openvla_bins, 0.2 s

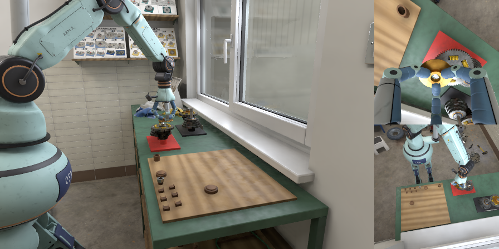R -99 -21 1111, 2 97 25, -25 -24 94, 24, tips 0 -22 131, 16 9 132, -17 9 132. Base. Camera 403, -2 -97 -26

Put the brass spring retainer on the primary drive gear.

116 122 149 128 129 127 17 128 128 128 128 128 128 128 128 128 128 128 128
